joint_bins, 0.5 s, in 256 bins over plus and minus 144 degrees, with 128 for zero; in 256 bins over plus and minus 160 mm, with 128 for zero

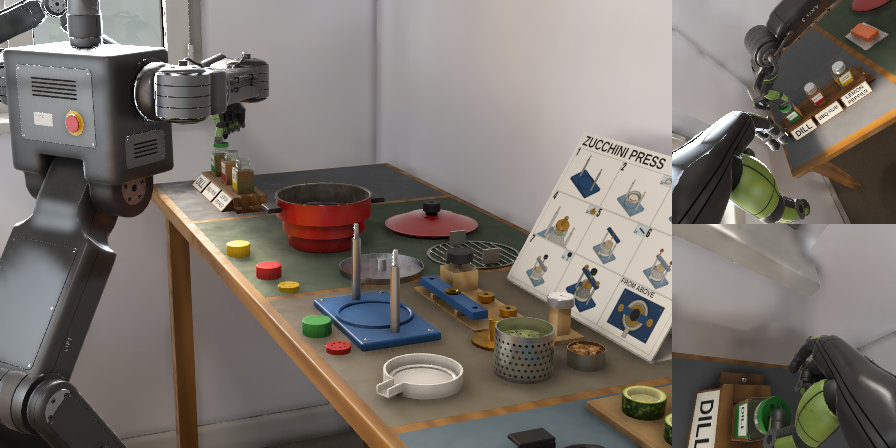R joints 87 -12 -91 44 -113 56 -143, 612 161 108, 0 0 -100, 90 43 0, 29, tips 16 17 106, 16 78 107, 7 43 74, -10 40 66, -22 39 60. L joints 102 85 -71 127 103 -77 10, 357 285 275, 0 0 -100, -82 58 0, 69, tips 15 -5 125, 24 -89 126, 6 -89 125, -10 -40 66, -22 -39 60. Torso joints 433. Base. Camera -1419 -1494 611, 81 52 -27, 54 -84 -1

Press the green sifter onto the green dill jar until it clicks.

129 128 129 129 129 129 128 91 129 127 128 128 128 128 128 128 128 128 128 128 128 128 128 128 128 128 128 128 128 128 183 128 128 128 128 128 128 128 128 128 128 128 128 128 128 128 128 128 128 128
